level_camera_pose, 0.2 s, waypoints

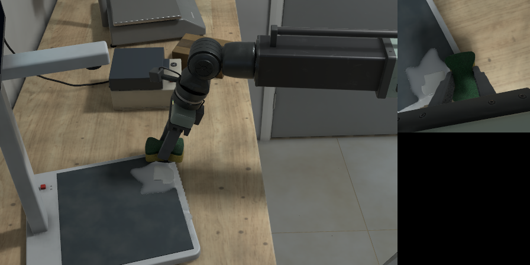R -94 797 862, -37 93 0, 2 1 100, 38. Camera 840, -1 66 75, 100 2 0
R476699466463593500502501600038

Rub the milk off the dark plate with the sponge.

R478699463463593501502500600036
